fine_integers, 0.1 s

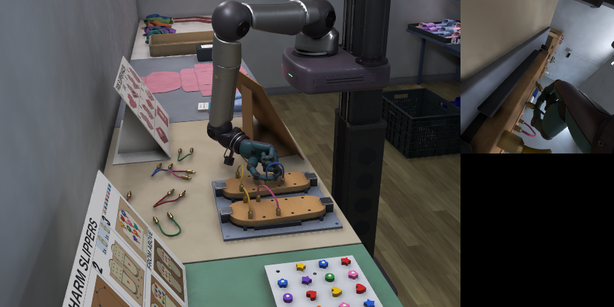R 266 287 61, 2 94 -34, -100 0 -5, 0, tips 17 38 107, 19 51 108, 7 44 64, -10 41 57, -22 41 52. Base. Camera 495 1451 689, -10 -90 -42, -99 13 -4
26604,28732,6051,-14725,14254,9843,0,1715,3792,10651,1928,5124,10786,675,4376,6414,-955,4090,5745,-2166,4134,5235,0,0,0

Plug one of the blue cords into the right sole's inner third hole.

26700,28614,5291,-14739,14267,9821,60,2011,5777,9362,2328,3224,9386,674,4475,6309,-1057,4180,5583,-2157,4204,5094,-6,1,-1
